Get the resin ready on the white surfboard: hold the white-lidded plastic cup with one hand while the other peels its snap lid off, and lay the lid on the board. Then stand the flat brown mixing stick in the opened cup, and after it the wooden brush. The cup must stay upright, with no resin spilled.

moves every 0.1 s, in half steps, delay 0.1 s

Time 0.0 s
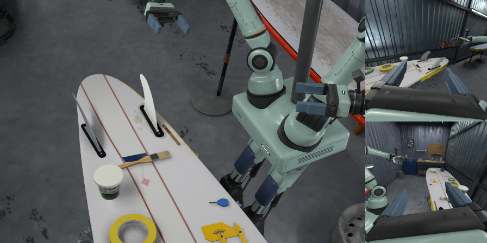C542 R504697575543507410413477457094e550687650 L588697497402507518519514597094e656680560

hold
R495506486502504499500 L485504496501500498500
R489516466505510497500 L458510488500498494500
R480528438507518496500 L425518477501496490500
R473538416510524494500 L400524471502494486500
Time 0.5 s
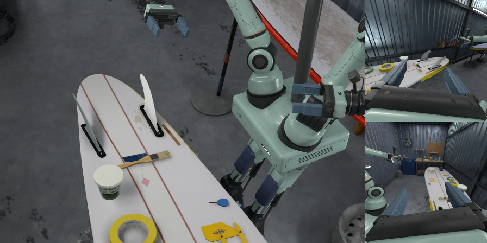C542 R502700568537509407410480462094e549687650 L580699495402511517518513597094e654679557

R468542404512528493500 L385528466502494484500
R466546397512528493500 L379530465502494484500
R466546395512530493500 L377530464502494484500
R465548395512530493500 L375530464502492484500
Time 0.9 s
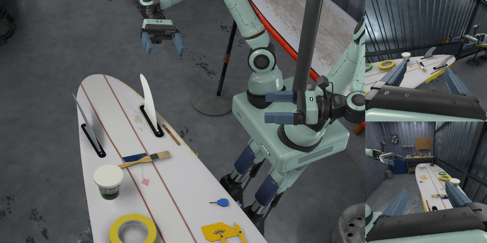C542 R496708550522515403404486476094e547688647 L559704489403520514517510598094e648676548

R465548395514532494500 L375530464500492484500
R465548395515532492500 L375530464500492484500
R465548395515532492500 L375530464500494484500
R464548397512532493500 L377530464502494484500
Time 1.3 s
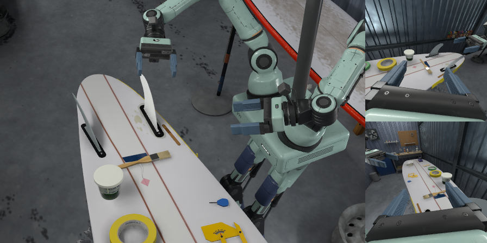C542 R490717532505522403401492494094e542690641 L537710482405530511514508599094e639675535

R464548397512532493500 L377528464502492484500
R464548397512532493500 L377528464502492484500
R466548397514532494500 L375528464500492484500
R464548397514532494500 L376530462500492484500
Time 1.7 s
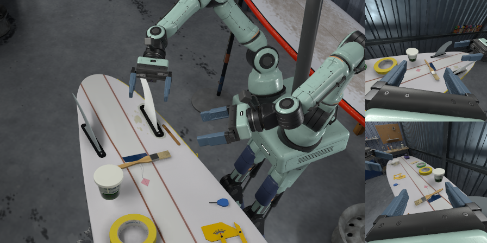C542 R485724516490529405401496509094e536693630 L518714477408539508511506599094e627677520

R466548397512532493500 L376528462500492485500
R466548397513532491500 L378528462502492486500
R465548399513532491500 L375528464502494486500
R465546401512532493500 L375528464502494484500
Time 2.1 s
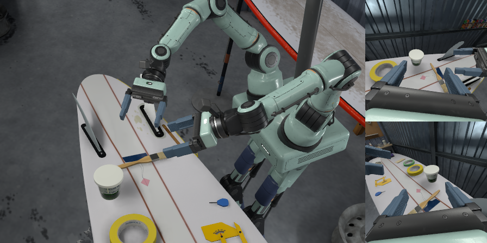C542 R478734496473539412404500530094e536696611 L494720469412548505508503600094e612685506

R468542406512530495500 L381528463500494484500
R471538415512526495500 L391526466500492485500
R478530430509522496500 L410522473499492487500
R484522444507518498500 L429518480501494490500
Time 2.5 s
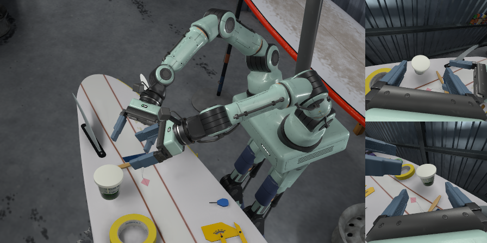C542 R474741482461546420410500544094e543701588 L475724463417556502504502600094e590697501

R490514462504512499500 L452512487
hold
hold
R500500500500502500500
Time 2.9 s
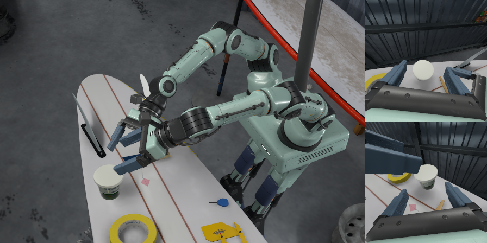C542 R473742478458547422412500547094e546705580 L471725462418557502503502600094e582703500

hold
L500500500
hold
R497506495495500503500 L496504501501500498500
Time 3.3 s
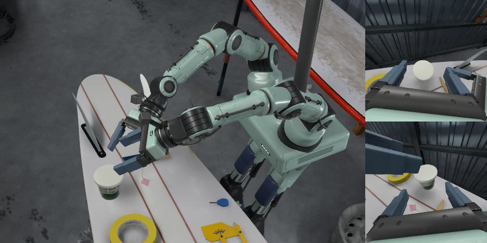C542 R473742478458547422412500548094e546705580 L471725462418557501503502600094e582703500

R492516485486500506500 L492512500
R486528475478498511500 L485520500499500496500
R483534472475500514500 L484522498
R483532472475500516500 L484520500
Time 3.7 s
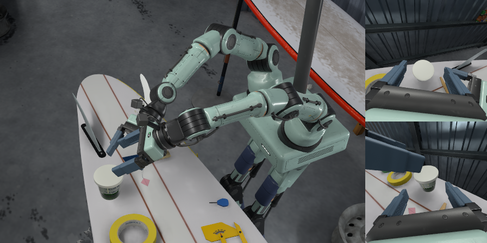C542 R471748474456535417412500547094e538709583 L469728462419559501503502600094e579706501

R479522469473500515500 L484520500501500498500
R477518463473500513495 L484522500499500496500
R470514457479500509500 L480526499
R470512452486500505484 L480528499499500496500
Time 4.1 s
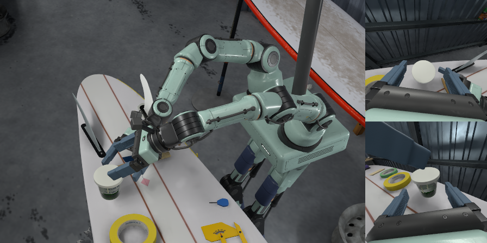C542 R466751467453519414412500547077e526726585 L465732462420560501503502600094e575710501

R471510453493500502500 L480528499501500496500
R477508454 L482524499501500496500
R486502467 L484522500501500496500
L485518500
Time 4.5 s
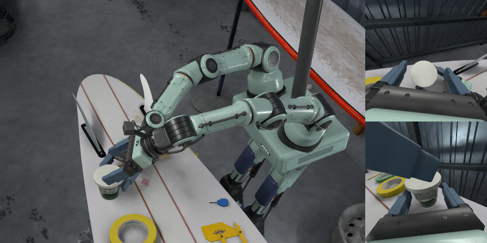C542 R463753460454518413412500547077e532736574 L463736462422562502503502600094e570716501

L492512500499500498500
hold
hold
R501500498499500502460
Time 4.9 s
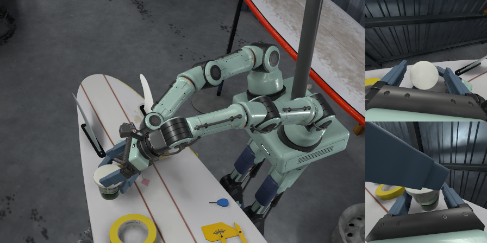C542 R463752460454518413412500547077e533737572 L462738462422563501503502600094e568719501

R501500498500500500460
R500500500500500500490
R500500500500500500490
R500500500500500500490
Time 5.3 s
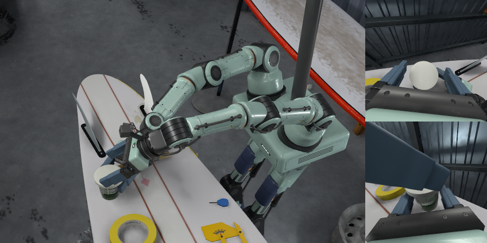C542 R463752460453517413412500547064e533737572 L462738462422563501503502600094e568719502

R500500500500500500490
R500500500500500500490
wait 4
L501512498
L501524498
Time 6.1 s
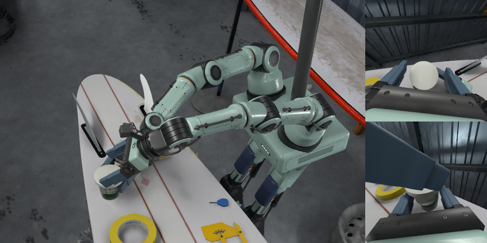C542 R463752460453517413412500547064e533737572 L462738462422563501503502600094e568719501

L503530497
L502528499
L502518499
hold
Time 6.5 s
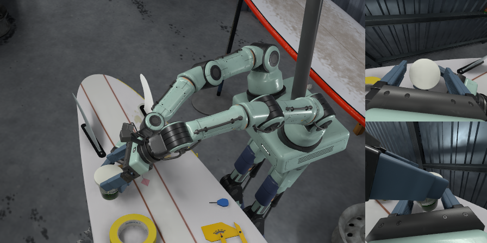C542 R463752460453517413412500547064e533737572 L462743462422563501504502600094e570716500

hold
hold
L500502500500500500478
hold
hold
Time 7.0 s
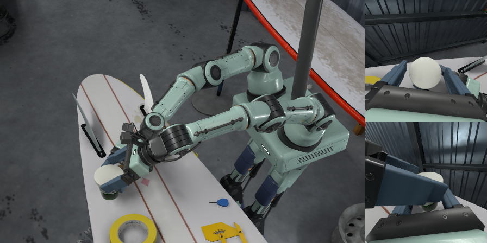C542 R463752460453517413412500547064e533737572 L462743461422563501503502600081e571716500

hold
R500502500 L500498500501500502500
R500504500 L500494500500500506500
R500508500 L500490500501500511500
R500510500 L500484500500500515500
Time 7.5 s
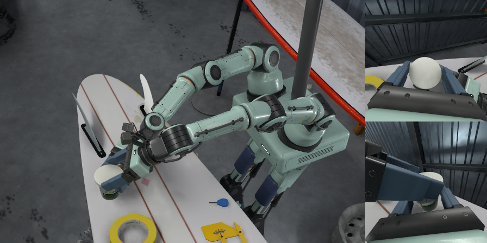C542 R463752460453517413412500547064e532737572 L462743461421562501503502600080e572715500

R500512500 L501478498502500515500
R500512500 L502472499502500515500
R500512500 L502466501501500513500
R500510500 L502458501
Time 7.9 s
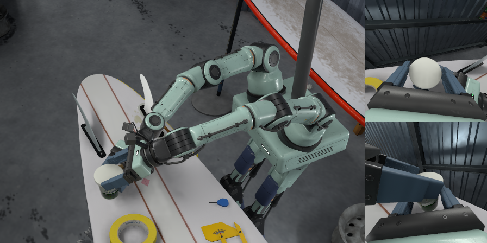C542 R463751460453516413412500547064e532738573 L462742461417556502504502600080e576712498

L502458501
R500502500
R500498500
L498504499502500501500
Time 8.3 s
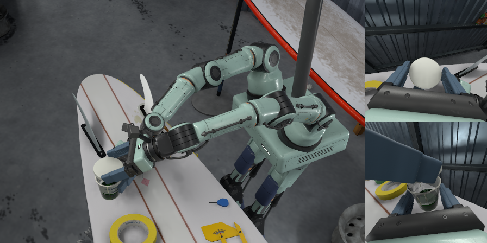C542 R463752460453517413412500547064e533738572 L462736461415553502503502600080e576711499

hold
hold
hold
L528494495499498496500
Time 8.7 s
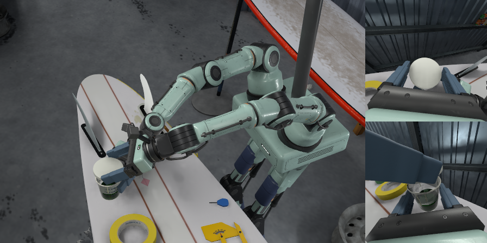C542 R463752460454517413412500547064e533737572 L462736461415553502503502600080e576711498

L557488489500496494500
L594494482500494492500
L613516481501492490500
L617546480501492488500
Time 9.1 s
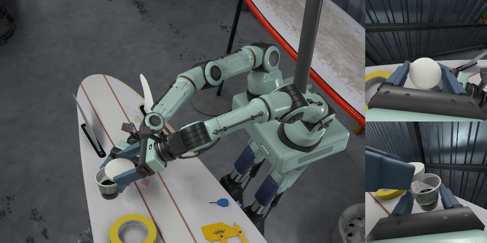C542 R463752460454517413412500547064e533737572 L478736459418557498499502600080e588701498

L609568482499492487500e585458492
R500500500 L594580484501494488500e567476491
L576576488500496492500
L554566492502498494500
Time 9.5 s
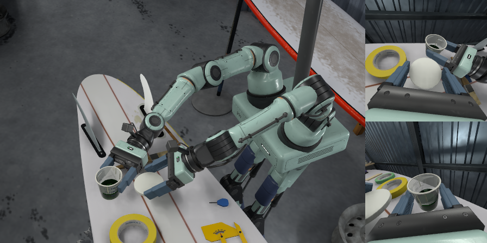C542 R463752460454517413412500547064e533737572 L494750456421562496496502600080e601695497

L534558497501498496500
L515552498
L506546500
L501532498
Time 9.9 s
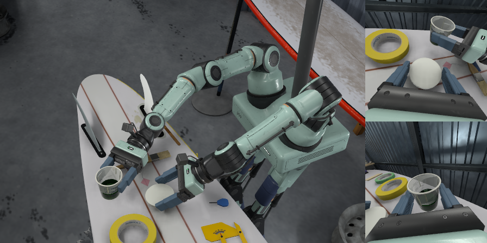C542 R463752460453517413412500547064e533737572 L497758456422563495495501600080e603696495

R500500500500500500510 L500514500500500500513
hold
hold
hold
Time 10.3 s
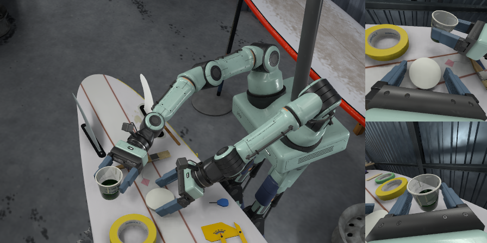C542 R463752460453517413412500547074e533737572 L497759456422563495495502600093e603696495

hold
R500500500500500500491
hold
R500500500
hold
R500500500500500500497
hold
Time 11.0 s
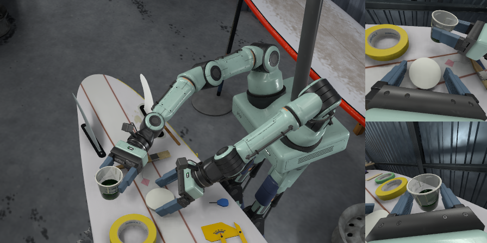C542 R463752460453517413412500547067e533737572 L497759456422563495495502600093e603696495

hold
R500500500500500500524 L507478498
L518454495501500496500
L545432481501500490500
R501500504 L569428467500500484500
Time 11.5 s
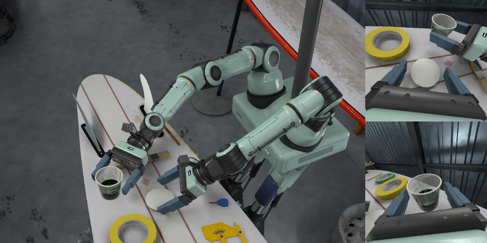C542 R463752460453517413412500547091e533737572 L500753455424564496495501600093e605694497

R509500521 L586434457502500478500
R519496538 L589438454502500476500
R534488557504496501500 L589442454503500474500
R548484567508492500496 L589440454502500476500
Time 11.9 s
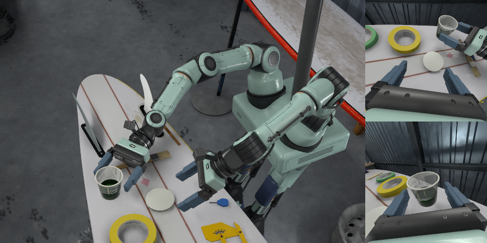C542 R466751467454518413412500547091e526731582 L517741446435576497495500600093e609690500

R558486568518484501500 L580448460502500478500
R560494560527476501493 L565460466501498482500
R556500553533470501500 L539476480
R551502547535468499493 L519488491
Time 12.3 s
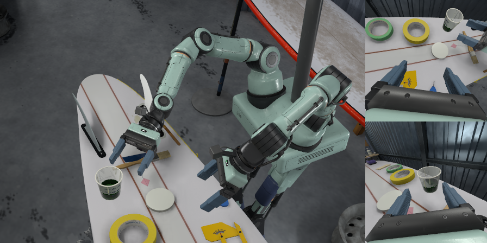C542 R475750476464529411407493536080e525716595 L528734441442581497495500600093e610690500

R549500547538468498500e547424509 L505496497501500498500
R550498545537470500493
R549500547537470500500
R549500547537470500493
